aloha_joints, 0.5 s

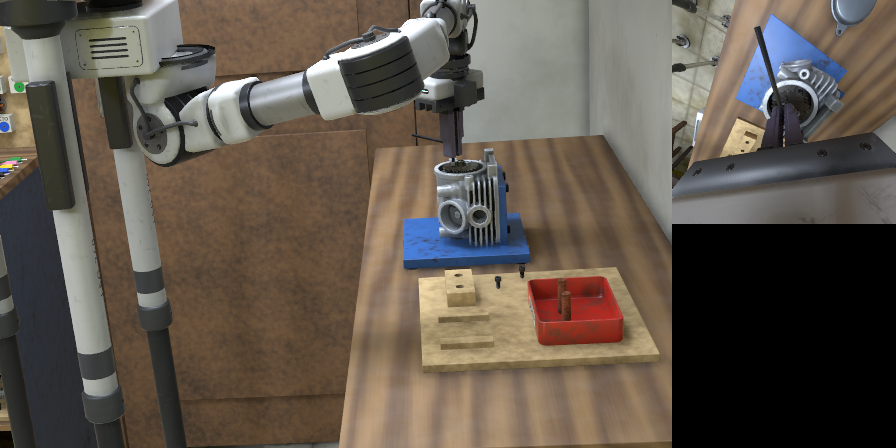R joints 33 104 -82 113 106 -92 -53, 638 189 169, 0 0 -100, 71 71 0, 4. Torso joints 651. Base. Camera 628 -1573 657, -10 94 -32, 99 8 -8
[0.577, 1.806, -1.429, 1.978, 1.844, -1.604, -0.933, 0.04, 0.651, 0.000, 0.000, 0.000]

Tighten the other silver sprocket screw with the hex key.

[0.587, 1.879, -1.477, 1.981, 1.889, -1.531, 0.223, 0.00, 0.651, 0.000, 0.000, 0.000]
